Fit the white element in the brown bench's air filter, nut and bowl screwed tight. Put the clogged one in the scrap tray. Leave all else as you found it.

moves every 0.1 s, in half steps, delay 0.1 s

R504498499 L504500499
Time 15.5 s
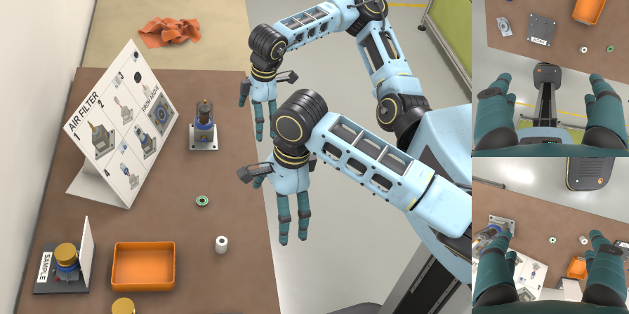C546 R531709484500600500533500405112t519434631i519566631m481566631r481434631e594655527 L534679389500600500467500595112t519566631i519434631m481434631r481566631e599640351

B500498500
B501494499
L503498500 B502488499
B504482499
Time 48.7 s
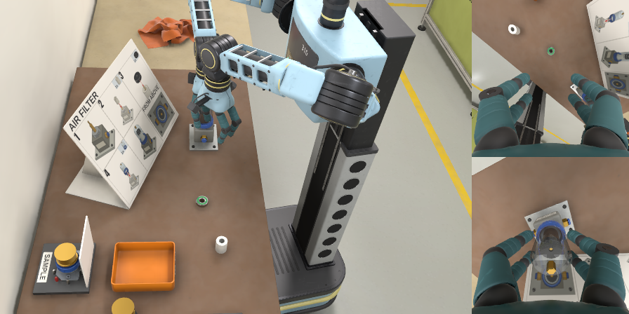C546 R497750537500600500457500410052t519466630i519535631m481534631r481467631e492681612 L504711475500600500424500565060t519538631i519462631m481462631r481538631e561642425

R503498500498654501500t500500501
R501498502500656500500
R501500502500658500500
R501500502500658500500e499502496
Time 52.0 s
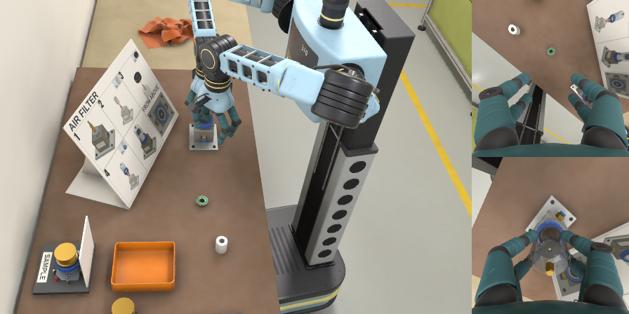C546 R497749537500600500445500416032t519475630i519523630m481524630r481475630e492681612 L504711475500600500424500565060t519538631i519462631m481462631r481538631e561642425

R501500502500392500500
R500500500500436500500
hold
hold
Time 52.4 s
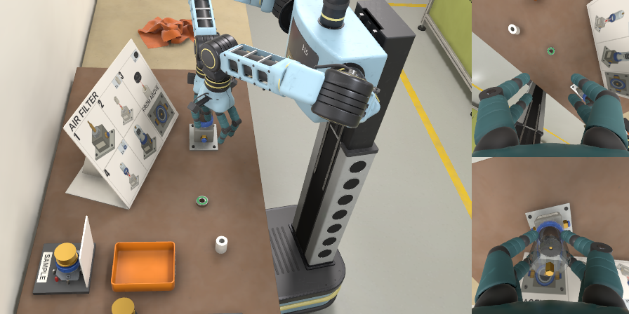C546 R497749537500600500490500401032t519475630i519523630m481524630r481475630e492680612 L504711475500600500424500565060t519538631i519462631m481462631r481538631e561642425

hold
hold
R503488500
R503474500
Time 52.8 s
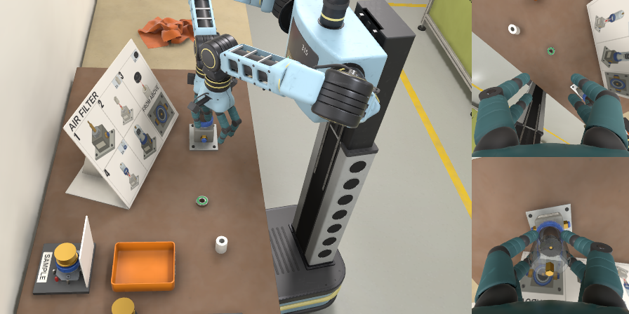C546 R497749537500600500491500400032t519475630i519523630m481524630r481475630e492680612 L504711475500600500424500565060t519538631i519462631m481462631r481538631e561642425

R503450500
R503428500
R503408500
R502402506500506500500
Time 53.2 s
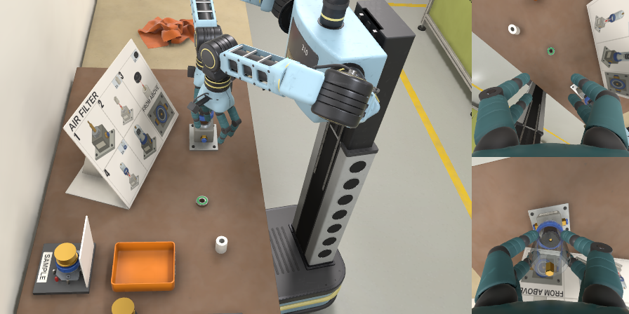C546 R497739537500600499491499400032t519475630i519523630m481524630r481475630e493676613 L504711475500600500424500565060t519538631i519462631m481462631r481538631e561642425

R498416525500532500500
R492438550502564499500
R489462571502590499500e536484566
R486482581502606499500e541494572
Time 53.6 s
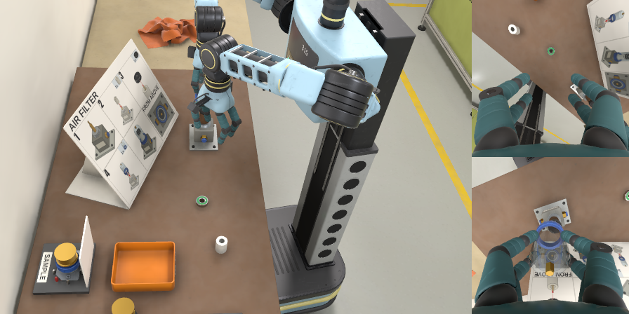C546 R496728543500600499465499406032t519475630i519523630m481524630r481475630e497672620 L504711474500600500424500565060t519538631i519462631m481462631r481538631e561642425

R486494587500612500500e549500579
R486500587500614500500
R486500587500614500500
R487500585502614499500
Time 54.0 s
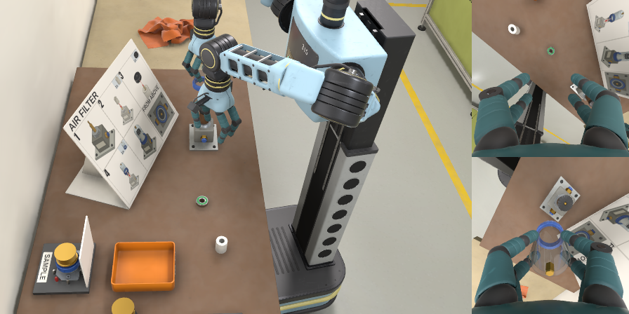C546 R493728555500600499421499438032t519475630i519523630m481524630r481475630e503672629 L504711475500600500424500565060t519538631i519462631m481462631r481538631e561642425

R486500587502614499500
R486502587502614499500
R486502587503614500500
R486502587503614500500
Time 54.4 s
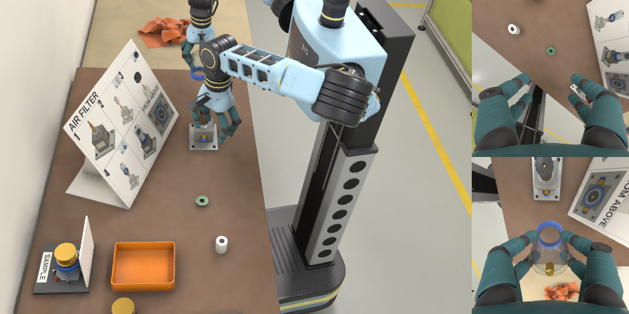C546 R490728570500600499400500504032t519475630i519523630m481524630r481475630e515676643 L504711475500600500424500565060t519538631i519462631m481462631r481538631e561642425

R486508587503614500500
R486520584500612500500
R488548577500602500500t499520493i501466483m501467484r501535483
R489580566501588502500
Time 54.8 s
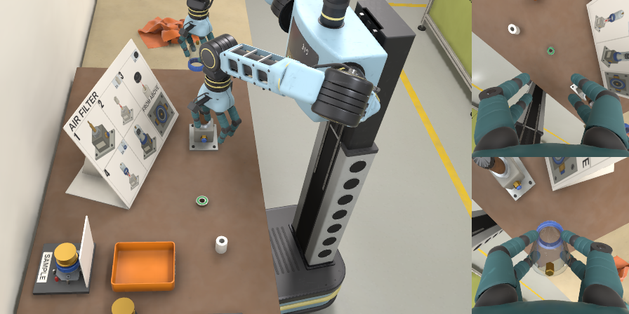C546 R488730582500600499417501556032t519475630i519523630m481524630r481475630e524680649 L504711475500600500424500565060t519538631i519462631m481462631r481538631e561642425

R494610543503558500500i501466483m501467484r501535483
R498628523503532500500i501466483m501467484r501535483
R502634509i501466483m501467484r501535483
R501628502i501466483m501467484r501535483
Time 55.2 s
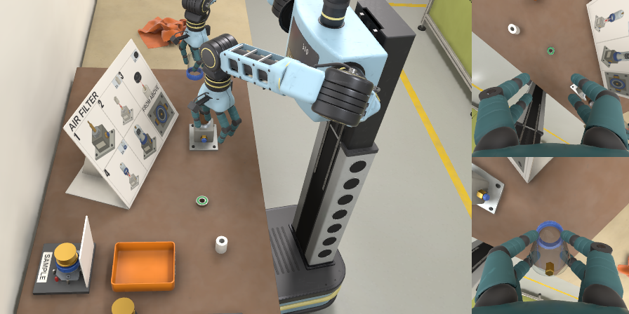C546 R486750589501600500440500580032t519475630i519523630m481523630r481475630e529684651 L504711475500600500424500565060t519538631i519462631m481462631r481538631e561642425

R504606499i501466483m501467484r501535483
R504580499i501466483m501467484r501535483
R504554499i501466483m501467484r501535483
R503534497i501466483m502467484r502535483e486500496
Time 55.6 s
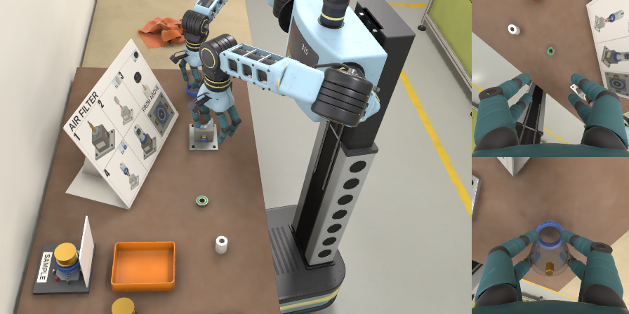C546 R487765590501600500440500580032t519475630i519523630m481523630r481475630e527687650 L504711475500600500424500565060t519538631i519462631m481462631r481538631e561642425

R503518497i502466483m502467484r502535483e490496498
R502508499t499515496i501474489m501474490r501527489
Rt500505499i500491498m500491498r500510498
Rt500499500i500501500m500501500r500499500
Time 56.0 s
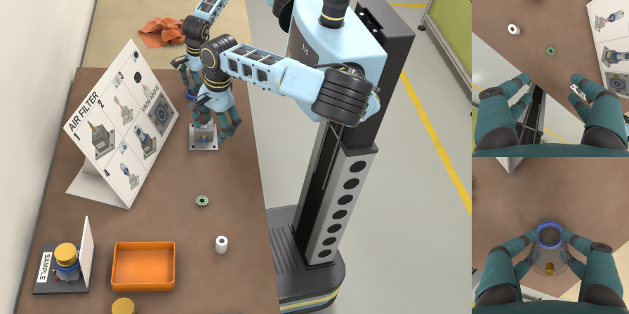C546 R487767589500600500440500580033t519475630i519524630m481524630r481475631e526686650 L504711475500600500424500565060t519538631i519462631m481462631r481538631e561642425

Rt500497500i500503500m500503500r500497500
Rt500495500i500504500m500505500r500495500
Rt499491500i500510500m500510500r500491500
Rt499492501i500511500r500491500
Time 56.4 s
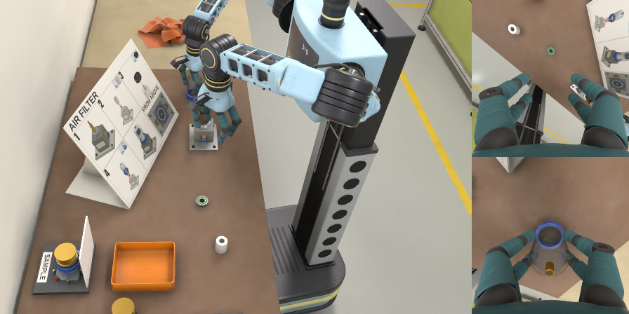C546 R487767589500600500440500580043t519469630i519528631m481529631r481470631e526686650 L504711475500600500424500565060t519538631i519462631m481462631r481538631e561642425

Rt499496501i500507500r500495500
Rm500502500
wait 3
R502488499500510500500m500501500
R502474499500524500500t500498500i500501500m500502500r500499500
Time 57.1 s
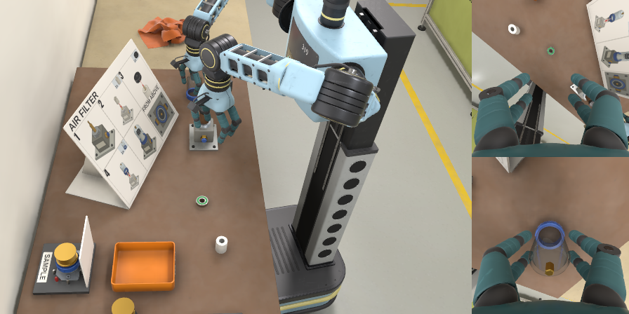C546 R487767589500600500440500580054t518465631i519535631m481535631r481465631e526686650 L504711475500600500424500565060t519538631i519462631m481462631r481538631e561642425

R502448499500552500500
R503422500500578500500i500502500r500498500
R503394500500604500500
R503374497500622500500r500499500
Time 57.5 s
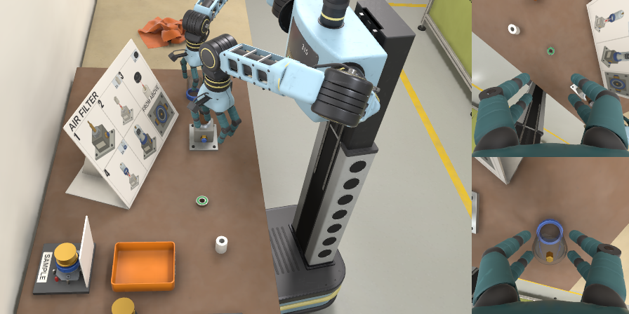C546 R486759589500600500466500594056t518463631i519536631m481536631r481464631e529685651 L504711475500600500424500565060t519538631i519462631m481462631r481538631e561642425

R504370489500634500500
R508378475500640500500t500501500i500499500m500499500r500501500
R515404446500642497500t500505500i500493500m500493500r500507500
R521434413500642497500t500504500i500496500m500497500r500504500e428468463
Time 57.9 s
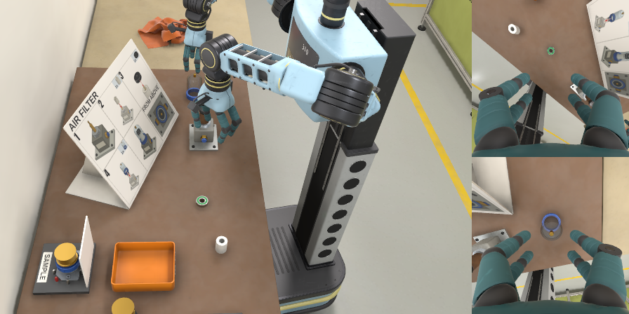C546 R487739587499600500537501593057t518464631i519537631m481536631r481464631e528682651 L504711475500600500424500565060t519538631i519462631m481462631r481538631e561642425

R526462380500642497500t500508499i500488499m500488499r500512499e398456436
R528482361500642500500t500503500i500498500m500498500r500502500
R532492350500642500500t500506499i500491499m500491499r500509499
R535498347499642498500t500500501i500500501m500500501r500500501
